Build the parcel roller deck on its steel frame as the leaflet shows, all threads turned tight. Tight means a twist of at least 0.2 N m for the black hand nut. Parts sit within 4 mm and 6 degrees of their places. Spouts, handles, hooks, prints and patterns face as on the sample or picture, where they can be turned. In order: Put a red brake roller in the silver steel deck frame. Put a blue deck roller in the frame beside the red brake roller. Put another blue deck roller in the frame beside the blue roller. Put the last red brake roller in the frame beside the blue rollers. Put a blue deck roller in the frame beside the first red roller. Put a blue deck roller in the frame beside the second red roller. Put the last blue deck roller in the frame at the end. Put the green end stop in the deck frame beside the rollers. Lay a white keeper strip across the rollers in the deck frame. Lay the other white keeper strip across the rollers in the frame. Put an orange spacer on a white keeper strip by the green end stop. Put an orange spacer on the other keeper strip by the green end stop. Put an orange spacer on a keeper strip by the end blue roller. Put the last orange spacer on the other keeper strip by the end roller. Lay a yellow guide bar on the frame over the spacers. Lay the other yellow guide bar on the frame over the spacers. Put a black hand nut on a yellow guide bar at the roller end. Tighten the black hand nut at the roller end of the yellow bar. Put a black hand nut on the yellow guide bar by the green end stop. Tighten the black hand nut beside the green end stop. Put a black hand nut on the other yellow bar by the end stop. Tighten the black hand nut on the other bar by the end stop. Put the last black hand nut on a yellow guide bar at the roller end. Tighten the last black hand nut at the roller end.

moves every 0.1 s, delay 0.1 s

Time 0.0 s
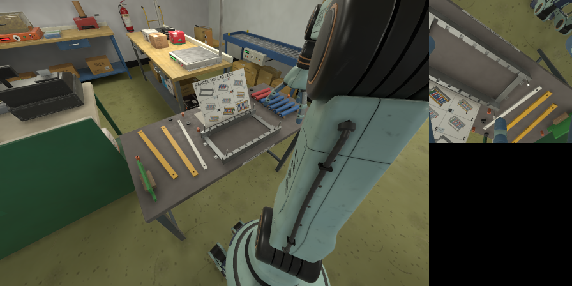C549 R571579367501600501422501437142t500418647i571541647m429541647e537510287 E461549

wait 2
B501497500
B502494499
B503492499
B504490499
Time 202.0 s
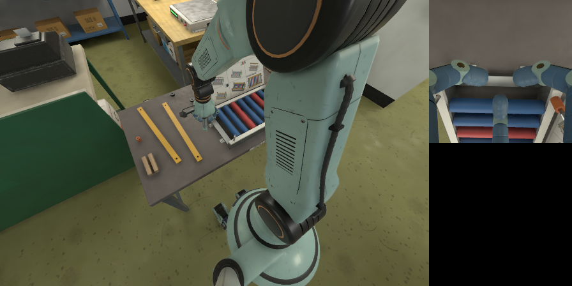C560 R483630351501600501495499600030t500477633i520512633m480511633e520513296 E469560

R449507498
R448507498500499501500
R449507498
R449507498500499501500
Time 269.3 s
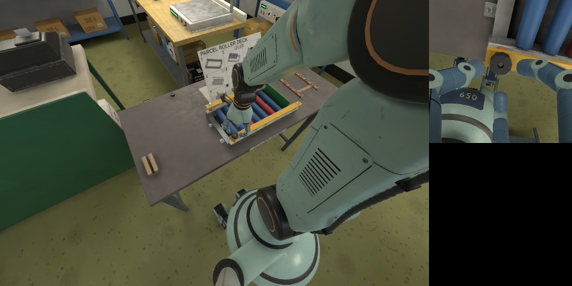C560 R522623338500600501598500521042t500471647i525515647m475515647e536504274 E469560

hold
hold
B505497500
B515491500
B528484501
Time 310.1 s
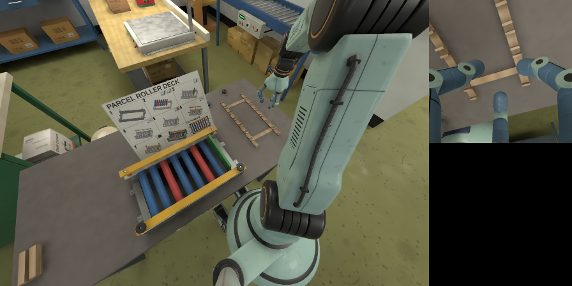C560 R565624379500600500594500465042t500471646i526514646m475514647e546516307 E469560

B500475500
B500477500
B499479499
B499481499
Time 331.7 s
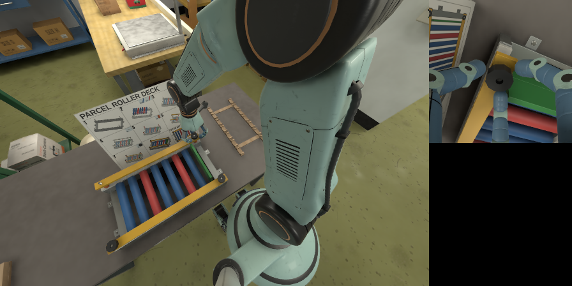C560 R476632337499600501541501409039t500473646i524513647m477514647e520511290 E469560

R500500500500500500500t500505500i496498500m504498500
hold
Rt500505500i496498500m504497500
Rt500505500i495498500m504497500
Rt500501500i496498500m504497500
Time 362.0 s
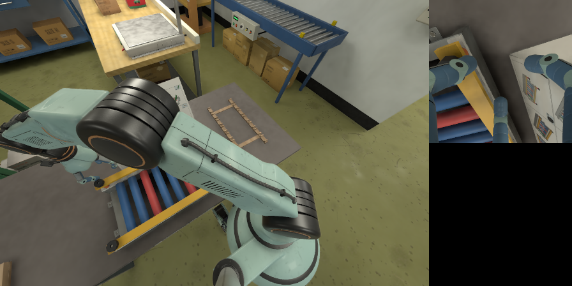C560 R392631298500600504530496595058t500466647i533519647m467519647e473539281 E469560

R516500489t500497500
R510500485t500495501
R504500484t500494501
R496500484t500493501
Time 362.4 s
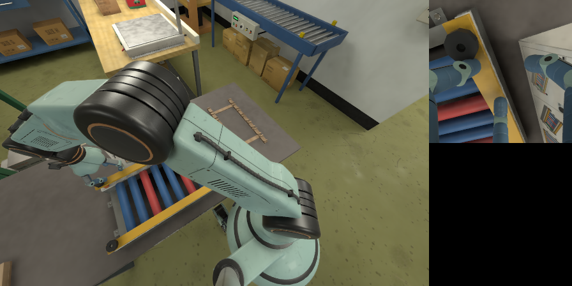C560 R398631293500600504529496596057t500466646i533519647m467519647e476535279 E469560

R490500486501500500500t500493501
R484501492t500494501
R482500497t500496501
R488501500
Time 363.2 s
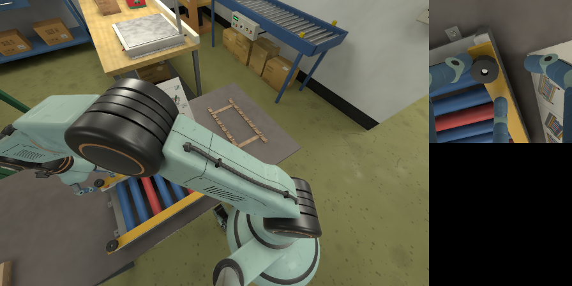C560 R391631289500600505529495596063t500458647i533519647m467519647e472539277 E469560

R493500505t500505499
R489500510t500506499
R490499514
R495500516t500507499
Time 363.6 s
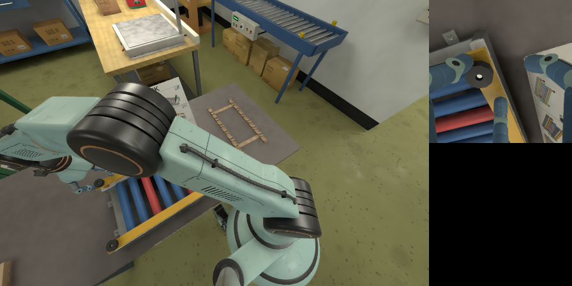C560 R388631292500600505529495596062t500459647i533519647m467519647e470543278 E469560

R503500515
R510500513501500500500
R515499507
R518499501
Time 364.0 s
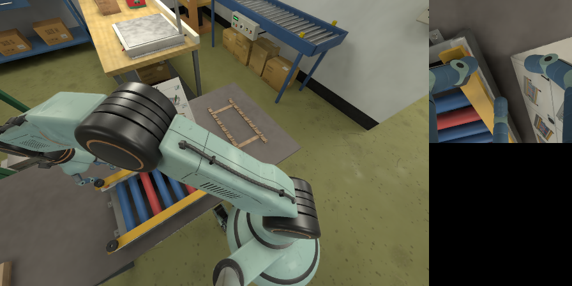C560 R391631298500600506529495595057t500466646i533519647m467519647e472540280 E469560

R518500495t500498500
R515500490
R509500486t500495501
R504500483t500494501
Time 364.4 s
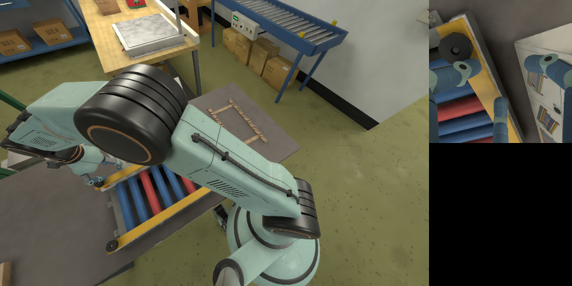C560 R397631295500600506529494595057t500467645i533519647m467519647e476535279 E469560

R497500481t500493502
R491500479t500501502i496498500m504497500
R482502481497500500500t500503501
R477503487494500501500i496498500m504497500
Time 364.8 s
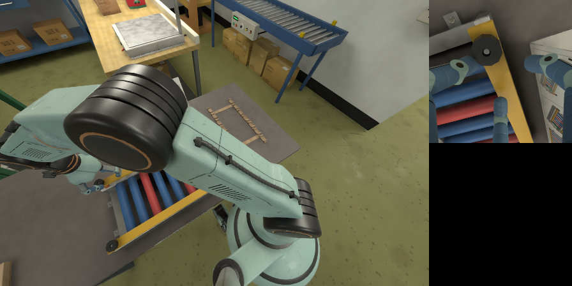C560 R395631287500600505529495596056t500465647i532518647m469518647e474537276 E469560

R484503493t500505500i496498500m504498500
R495501498t500503500i496498500m504498500
Rt500502499i497499499m503499499
Rt500508497i490495497m510494497
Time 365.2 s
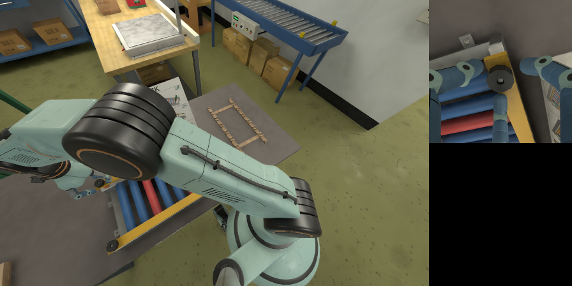C560 R390632285499600501529500596044t500471647i527515646m474515646e471540276 E469560

R500500500500497501500t500502500i497498500m503499500
R500500500500479500500t500503499i496498499m504498499
R500500500500461500500t500497501i503501501m498501501
R500500500500453500500t500498501i501501501m498501501
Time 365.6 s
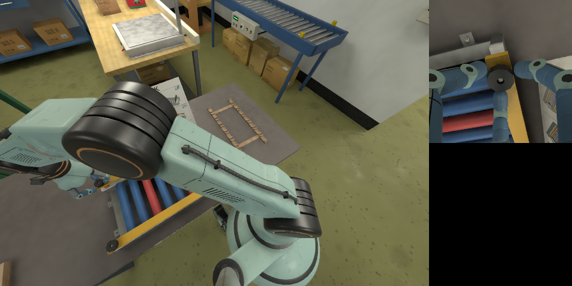C560 R390632285499600500498500600035t500475645i522513645m478513645e471540276 E469560

R500500500500452500500
R500500500500451500500
R500500500500451500500
R500500500500452500500
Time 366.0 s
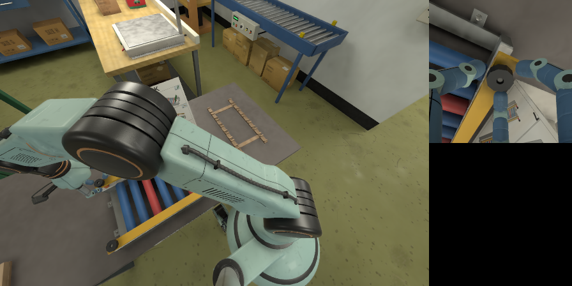C560 R390632285499600500438499579039t500472647i524514646m477514646e471540276 E469560

R500500500500451500500
R500500500500451500500
R500500500500455500500
R500500500500472500500
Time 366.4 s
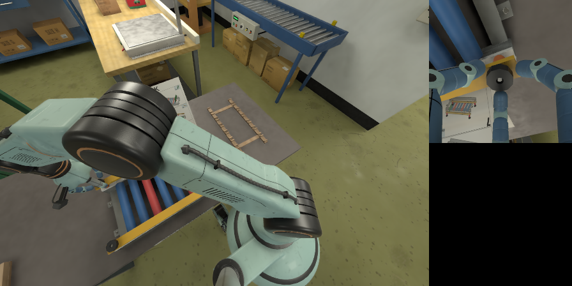C560 R390632284499600500402499517039t500472647i523514646m477514646e471540276 E469560

R500500500500490500500
hold
hold
Rt500505500i496497500m504498500
hold
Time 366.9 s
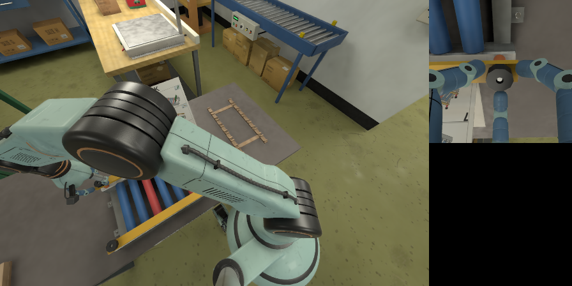C560 R390632284499600500400499501038t500473647i523514647m477514647e471540276 E469560

Rt500505500i496497500m504497500
Rt500505500i496497500m504497500
Rt500505500i496498500m504497500
Rt500500499i496498500m500500499
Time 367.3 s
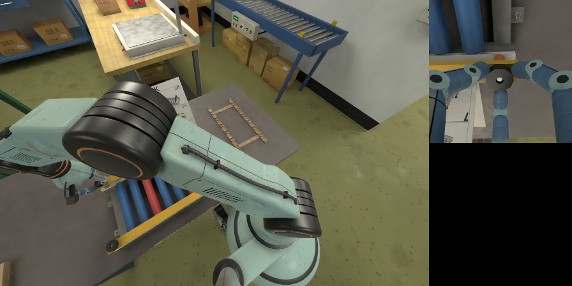C560 R390632284499600500400499501028t500478647i519511647m481511647e471540276 E469560

R500500500t500506497i494497497m507496497
Rt500517492i482489489m520488489
Rt500522490i476486485m525485485
hold
R500499500500502500500t500520490
R500499500500514500500i478486486
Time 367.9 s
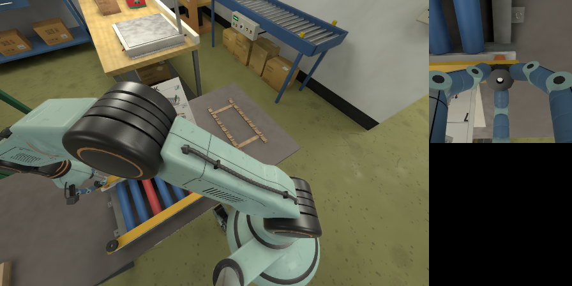C560 R390632285499600500400499502024t500480646i516510646m483511646e471540276 E469560

R500499500500527500500
R500499500500532500500m522484486
R500499500500532500500
R500499500500533500500t500521489i475487484m522482484
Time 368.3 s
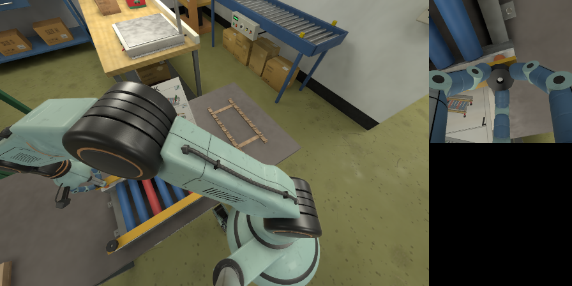C560 R390632285499600500408499539024t500480646i517509646m484512646e471540276 E469560

R500499500500533500500t500524487i472485481m525480481
R500499499500533500500t500526486i469484478m527479479
R500499499500533500500t500527484i468484476m529478477
R499499499500533500500i467484476m528477477
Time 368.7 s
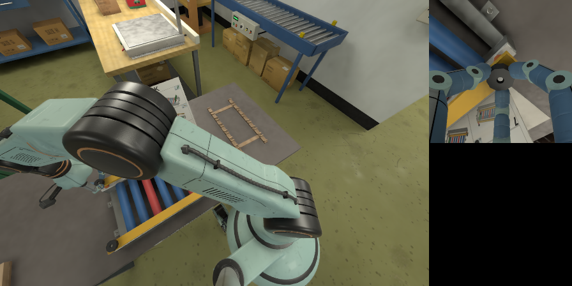C560 R390632285499600500437499578024t500480646i518508646m484512646e471540276 E469560

R499499499500532500500i466485476
R499499499500524501500
R498499499500516501500t500527485i464487476m525476478
R498499499500513500500
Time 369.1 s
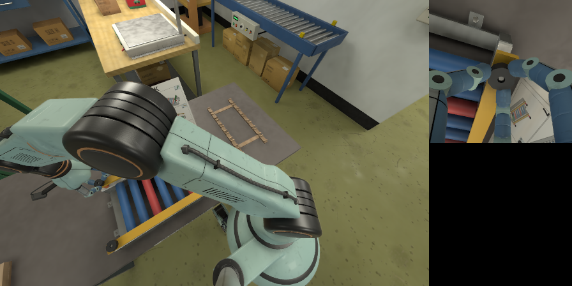C560 R390632285499600500475500597024t500480646i520506646m487512645e471539276 E469560

R499500500500497500500i463489476m524475479
hold
hold
hold
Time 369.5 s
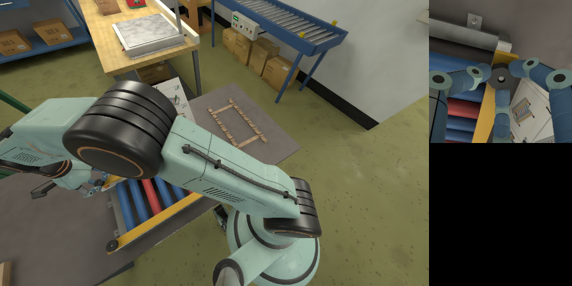C560 R390632285499600500472500596023t500480646i519507646m485511645e471539276 E469560

hold
R500500500500493500500t501526485m524476479
R500500500500485500500t501520489i472488483m521484485
R500500500500489500500t500507497i489496496m507494496
Rt500499500i502499500m501502500
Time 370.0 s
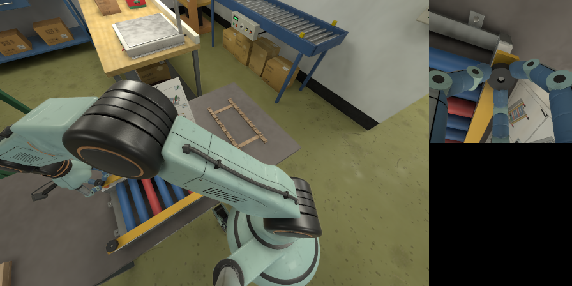C560 R390632285499600500460499591024t500480646i518509646m483509646e472539276 E469560

Rt500497500i504500500m499503500
Rt500495500i505501500m498503500
Rt500492500i506504500m493504500
Rt500494500i505505500m493504500
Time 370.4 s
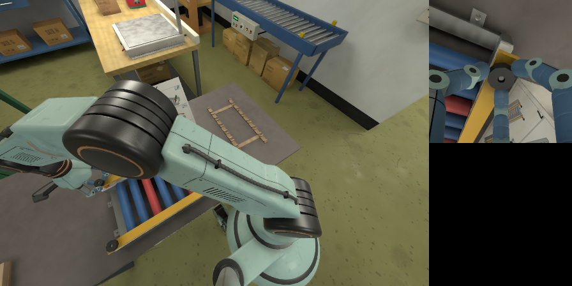C560 R390632285499600500459499591032t500476646i523510647m481512646e472539276 E469560

Ri502504500m495502500
Ri500502500
hold
Ri499500500
hold
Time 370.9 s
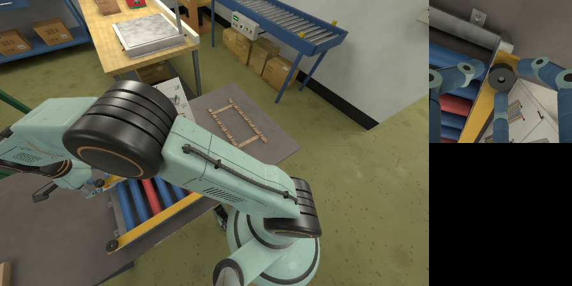C560 R390632285499600500459499591042t500471646i525514647m476515646e472539276 E469560

hold
R500491500
R499480500t500493500i506504500m494503500
R496468499t500481500i516510500m483509500
R491460499i516509500
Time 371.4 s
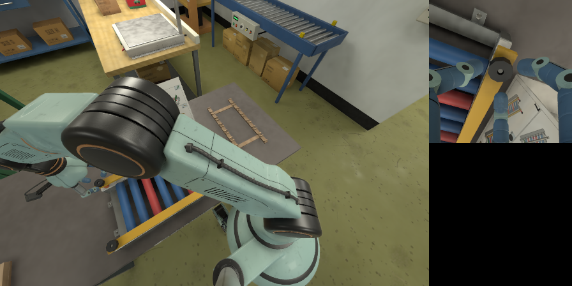C560 R390624285499600500459499591054t500464646i530517647m470518646e473537276 E469560

R484457499t500488500
R479460499
R482471500
R487481500
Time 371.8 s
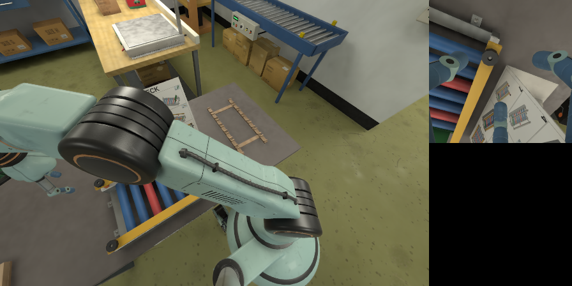C560 R382606284499600500459500591079t500452646i541524647m459524646e469542274 E469560

R494491500
R498498500
hold
hold
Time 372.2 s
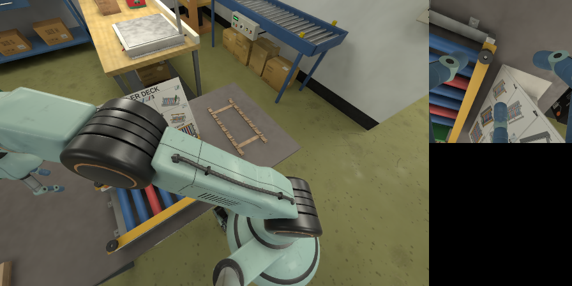C560 R381604284499600500459499591079t500452646i541524647m459524646e467544274 E469560

hold
hold
hold
hold
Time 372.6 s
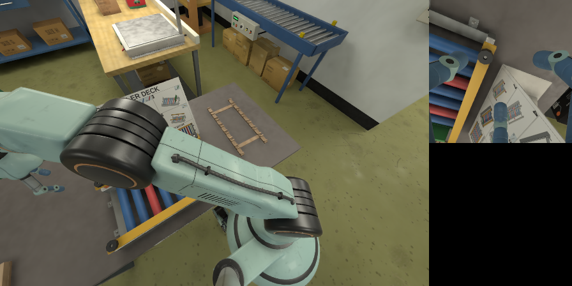C560 R381604284499600500459499591079t500452646i541524647m459524646e467544274 E469560

hold
hold
hold
hold
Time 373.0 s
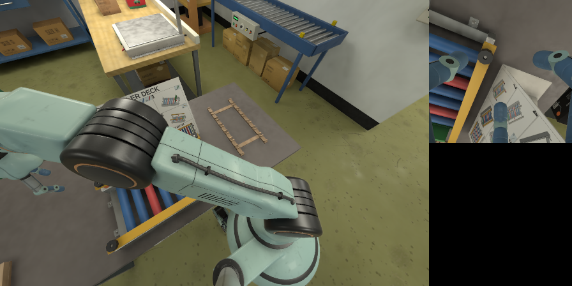C560 R381604284499600500459499591079t500452646i541524647m459524646e467544274 E469560

done
